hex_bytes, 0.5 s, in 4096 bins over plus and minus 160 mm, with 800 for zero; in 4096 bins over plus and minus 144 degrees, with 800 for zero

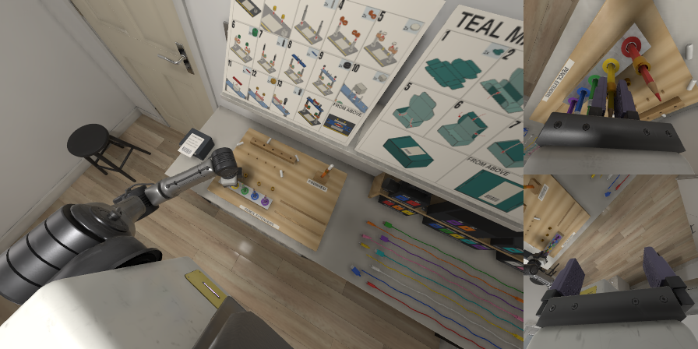R 348 217 -143, 0 100 0, 50 0 -87, 94. L -121 686 242, 0 100 0, -7 0 100, 15. Base. Head 37 69. Camera 813, 0 93 36, 100 0 0

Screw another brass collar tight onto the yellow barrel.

8008008008008008000008017FC8097FD802B8BFFF800800800800800
